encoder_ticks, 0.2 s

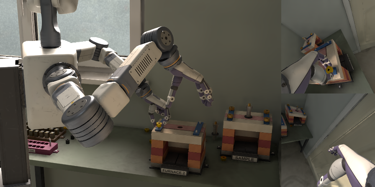R joints 109 89 -75 125 -92 88 -145, 420 -381 491, 0 0 -100, 100 0 0, 96, tips 15 -12 123, 21 106 124, 4 106 125, -13 107 122, -28 104 102. L joints 85 52 -105 121 41 -58 71, 508 152 213, 0 0 -100, -96 27 0, 20, tips 16 -29 124, 24 -64 125, 6 -65 125, -10 -43 55, -22 -42 51. Torso joints 819. Base. Camera -41 -1502 896, 26 92 -30, 96 -27 0
3290,3062,1197,3465,1005,3050,403,96,15,-12,123,21,106,124,4,106,125,-13,107,122,-28,104,102,3013,2638,851,3426,2512,1386,2853,20,16,-29,124,24,-64,125,6,-65,125,-10,-43,55,-22,-42,51,819,0,0,2048

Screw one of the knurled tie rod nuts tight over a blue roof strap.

3290,3063,1197,3465,1005,3050,403,96,15,-12,123,21,106,124,4,106,125,-13,107,122,-28,104,102,3010,2638,851,3426,2509,1388,2854,5,17,-48,118,22,-55,122,6,-55,121,-10,-43,56,-21,-42,51,819,0,0,2048
